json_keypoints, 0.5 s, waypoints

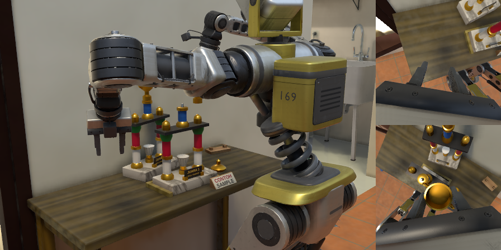R 388 -48 342, 22 21 -95, 68 -73 0, 56. L 318 341 206, 37 -20 -91, -48 -88 0, 50. Base. Camera -617 893 532, 72 -65 -24, -67 -74 -1
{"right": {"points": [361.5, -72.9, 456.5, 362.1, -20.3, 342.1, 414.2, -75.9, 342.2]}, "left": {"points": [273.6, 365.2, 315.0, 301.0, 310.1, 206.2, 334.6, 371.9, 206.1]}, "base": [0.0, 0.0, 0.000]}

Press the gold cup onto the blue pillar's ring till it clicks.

{"right": {"points": [362.7, -7.4, 475.2, 367.0, 41.8, 361.0, 412.3, -6.4, 361.1]}, "left": {"points": [273.9, 365.1, 315.0, 301.3, 309.9, 206.2, 334.9, 371.6, 206.0]}}
